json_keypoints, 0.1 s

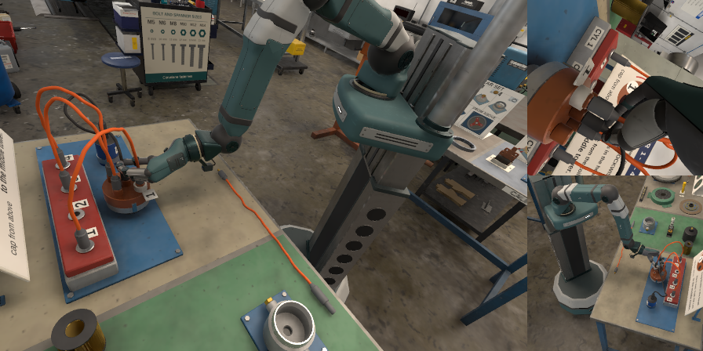R 629 343 967, 96 -7 -28, 8 100 1, 3, tips 12 35 125, 21 54 125, 4 53 126. Base. Camera 356 800 1403, -6 -77 -63, -97 -10 21
{"arm": {"points": [514.1, 351.6, 1000.0, 628.0, 331.3, 966.4, 629.9, 354.3, 966.7], "thumb": [12.4, 35.4, 124.7], "index": [20.7, 53.9, 124.8], "middle": [4.4, 52.9, 125.6]}, "base": [0.0, 0.0, 0.000]}

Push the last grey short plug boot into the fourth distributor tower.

{"arm": {"points": [515.5, 352.0, 993.6, 629.0, 332.6, 958.2, 630.6, 352.6, 958.2], "thumb": [15.4, 42.4, 122.7], "index": [20.7, 51.9, 123.8], "middle": [4.4, 49.9, 124.6]}}
